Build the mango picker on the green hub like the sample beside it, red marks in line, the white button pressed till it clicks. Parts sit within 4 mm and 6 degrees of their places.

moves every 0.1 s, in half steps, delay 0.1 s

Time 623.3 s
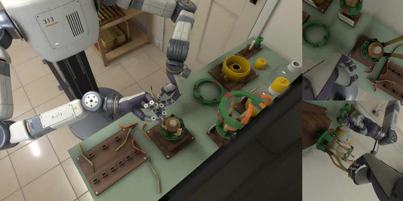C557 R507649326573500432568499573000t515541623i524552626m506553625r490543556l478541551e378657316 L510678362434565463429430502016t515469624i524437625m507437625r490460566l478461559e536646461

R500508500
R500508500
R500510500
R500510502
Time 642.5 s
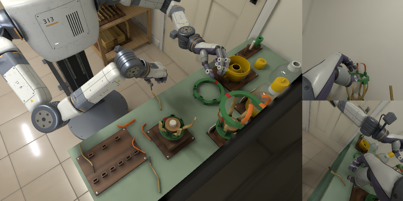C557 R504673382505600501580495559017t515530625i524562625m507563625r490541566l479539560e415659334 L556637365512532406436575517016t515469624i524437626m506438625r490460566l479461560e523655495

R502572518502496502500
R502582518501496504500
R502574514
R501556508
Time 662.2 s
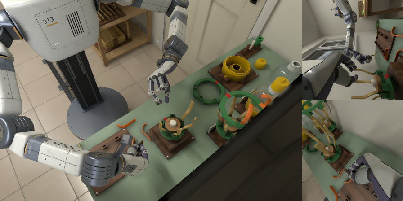C557 R488676313503561579576550459000t515540623i524552626m506553624r490543556l478542551e392648315 L508657349521540411589530534017t515469624i524437626m506437625r490460566l479461560e530652480

R490484501528524518500 L469496490494520465500
R490482499528524518500 L469500490494520465500
R488484498528524518500 L469498490494520465500
R488482498528524518500 L471498490494520465500
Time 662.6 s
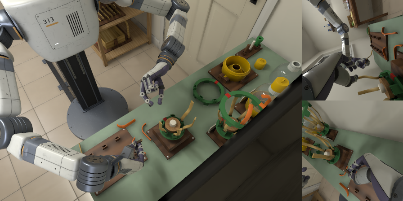C557 R486672314510545589562566459000t515540623i524552626m506553624r490543556l478542551e391648315 L502656347517531407598508520017t515469624i524437626m506437625r490460566l479461560e531654475

R488484498528524520500 L471498492492520465500
R488482498528522520500 L471500492492520465500
R488482496528522520500 L473500492492520465500
R488482496528522520500 L475500493492522465500
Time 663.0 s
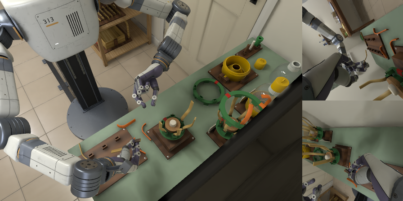C557 R484668314520530593546581464000t515540623i524552626m506553624r490543556l478542551e389648314 L496655345511523403599484507017t515469624i524437626m506437625r490460566l479461560e532654470

R488482496528524520500 L474500495492522465500
R490482499528522520500 L476500495492520467500
R490480499528522520500 L476500495492520467500
R488482496528520520500 L478502495492520467500
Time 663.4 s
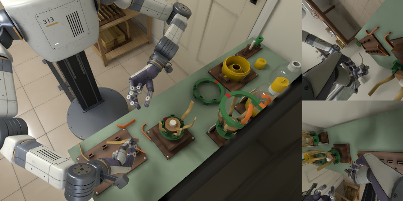C557 R483664313532515593529592475000t515540623i524552626m506553624r490543556l478542551e388648314 L491655344501516401592462495017t515469624i524437626m506437625r490460566l479461560e532654465

R489482495527520522500e486494496 L479500493492522465500
R489482495527520522500t511551461i491469480 L479500493492522465500
R489480495527520522500 L481500493492522465500
R488482496526520519500 L482502496492522467500
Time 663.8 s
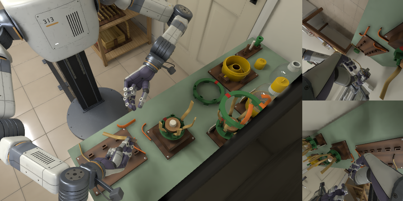C557 R481660312544503590513599490000t515540624i524552625m506553624r490543556l478542551e385648313 L486655343490511401579440485017t515469624i524437626m506437625r490460566l479461560e533653460

R490482497524518519500 L482502496492522467500
R492488497520512515500 L482502496492522467500
R494490497515508510500 L482502496490522466500
R498494498507506505500 L484502496490522466500
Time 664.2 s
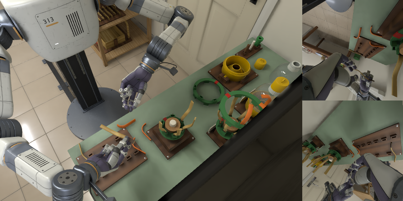C557 R480657311552497585502600502000t515540624i524552625m506553624r490543556l478542551e384648313 L483655342478509403562425479017t515469624i524437626m506437625r490460566l479461560e534653457

L484502496492522467500
R500500500 L486502496492522467500
L486502496492524467500
L488502496492524467500
